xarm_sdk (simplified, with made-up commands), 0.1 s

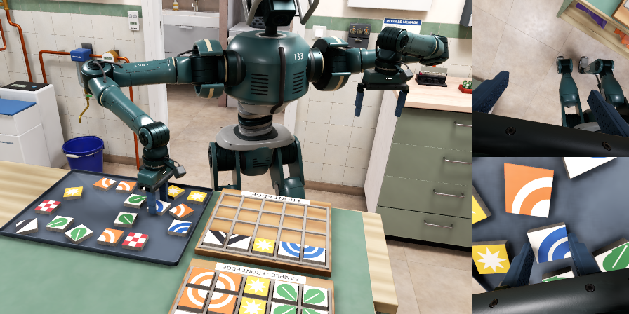R 324 -408 21, 0 -2 -100, 79 -61 1, 47. L 319 241 245, 0 1 -100, -22 -98 0, 110. Base. Camera 1247 -456 640, -85 25 -46, 26 96 3
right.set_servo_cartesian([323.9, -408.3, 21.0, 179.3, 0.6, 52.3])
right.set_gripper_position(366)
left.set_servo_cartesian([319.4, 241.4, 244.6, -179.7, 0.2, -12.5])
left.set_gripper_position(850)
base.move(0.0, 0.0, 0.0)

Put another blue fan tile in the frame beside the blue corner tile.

right.set_servo_cartesian([323.9, -408.3, 21.6, 179.6, 0.5, 52.3])
right.set_gripper_position(294)
base.move(-0.2, -0.1, 0.0)
